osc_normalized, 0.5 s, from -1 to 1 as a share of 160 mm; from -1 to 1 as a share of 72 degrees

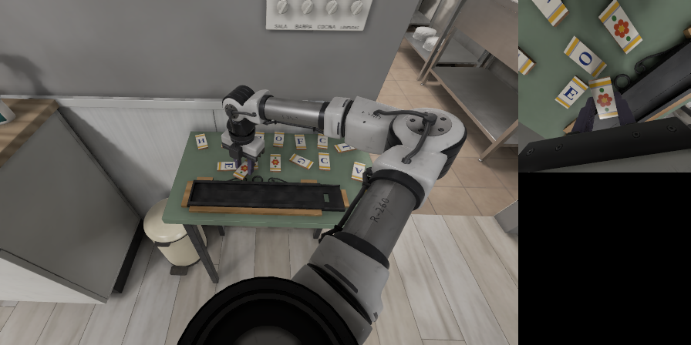R 715 90 53, 1 0 -100, -44 -90 -1, 34. Camera 247 7 594, 64 5 -77, 8 -100 0

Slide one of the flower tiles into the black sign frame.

[-0.194, -0.823, 0.002, -0.002, -0.001, 0.197, 0.59]
